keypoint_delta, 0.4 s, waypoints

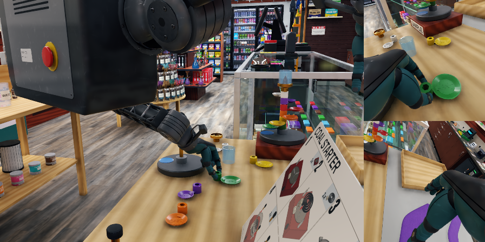R 371 98 659, 0 100 0, 70 0 71, 96, tips 15 -12 123, 21 106 124, 4 106 125, -13 107 122. L 100 415 945, 37 91 -17, -42 0 -91, 9, tips 15 -30 124, 16 -64 125, 7 -44 73, -10 -40 64. Base. Camera 437, -1 25 97, 100 2 0

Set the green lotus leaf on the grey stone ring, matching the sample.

R500500500 L503459505496499500492500481t501489497i501512497m500500496r500500496
